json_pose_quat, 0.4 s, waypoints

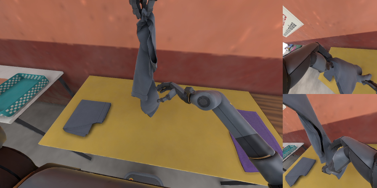R 503 -27 546, -7 81 -58, 100 8 1, 64, tips 17 6 124, 27 87 125, 6 87 125, -16 88 121. L 564 62 876, -1 0 -100, -67 -74 1, 0, tips 16 -43 122, 24 -58 125, 6 -57 124, -13 -51 121. Base. Head 9 49. Camera 128 12 962, 65 10 -75, 15 -99 0
{"right": {"position": [0.503, -0.027, 0.546], "rotation": [0.336, -0.600, -0.656, -0.313], "gripper": 0.064, "thumb": [0.017, 0.006, 0.124], "index": [0.027, 0.087, 0.125], "middle": [0.006, 0.087, 0.125], "ring": [-0.016, 0.088, 0.121]}, "left": {"position": [0.564, 0.062, 0.876], "rotation": [0.003, 0.933, -0.360, -0.006], "gripper": 0.000, "thumb": [0.016, -0.043, 0.122], "index": [0.024, -0.058, 0.125], "middle": [0.006, -0.057, 0.124], "ring": [-0.013, -0.051, 0.121]}, "base": [0.000, 0.000, 0.000], "head": [0.151, 0.850]}

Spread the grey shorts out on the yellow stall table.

{"right": {"position": [0.502, -0.027, 0.546], "thumb": [0.017, 0.007, 0.124]}, "left": {"position": [0.564, 0.062, 0.877], "rotation": [0.003, 0.933, -0.360, -0.005], "thumb": [0.020, -0.066, 0.110], "index": [0.023, -0.039, 0.117], "middle": [0.006, -0.048, 0.120]}, "head": [0.153, 0.849]}
